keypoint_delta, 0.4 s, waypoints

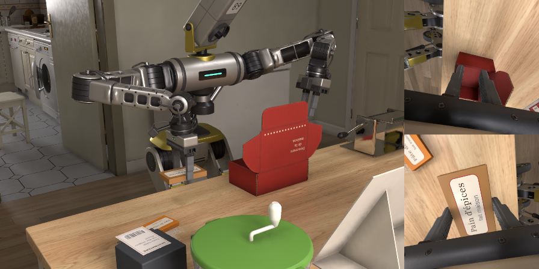R -71 526 1363, 0 100 0, -50 0 86, 70. L 347 425 1640, -22 97 -14, 56 1 -83, 28. Base. Camera 1397, -1 29 96, 100 3 0

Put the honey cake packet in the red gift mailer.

R640479573502500508500499496 L500500500 B500500500
